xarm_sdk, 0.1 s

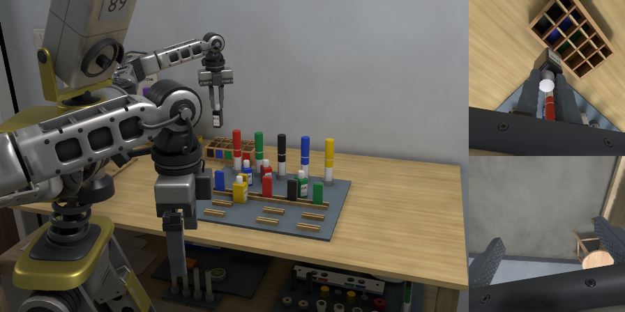R 301 -364 1128, 0 0 -100, 0 100 0, 110. L 254 649 1032, 1 0 -100, 97 24 1, 18. Base. Camera 423 -987 1524, -7 92 -38, 100 6 -4
right.set_servo_cartesian([301.1, -363.9, 1127.6, 179.9, 0.1, -180.0])
right.set_gripper_position(850)
left.set_servo_cartesian([254.5, 648.9, 1031.6, 179.7, 0.4, 103.7])
left.set_gripper_position(138)
base.move(0.0, 0.0, 0.0)

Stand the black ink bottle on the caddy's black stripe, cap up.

right.set_servo_cartesian([301.4, -363.9, 1127.4, 180.0, 0.0, -180.0])
left.set_servo_cartesian([236.1, 672.4, 997.1, 179.7, 0.2, 107.5])
left.set_gripper_position(76)
base.move(-0.2, 0.0, 0.0)
